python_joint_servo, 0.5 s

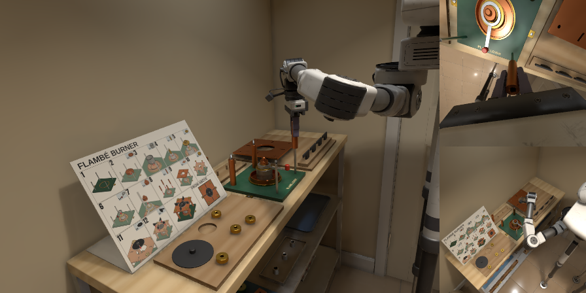R joints -81 99 72 137 71 95 88, 546 54 176, 0 0 -100, 55 -84 0, 21. Torso joints 668. Base. Camera 176 1033 482, 56 -77 -31, -82 -56 -10
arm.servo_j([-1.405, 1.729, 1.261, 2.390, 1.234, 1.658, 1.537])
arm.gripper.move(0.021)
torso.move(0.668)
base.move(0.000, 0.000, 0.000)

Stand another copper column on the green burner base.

arm.servo_j([-1.408, 1.650, 1.464, 2.443, 1.438, 1.575, 1.521])
arm.gripper.move(0.000)
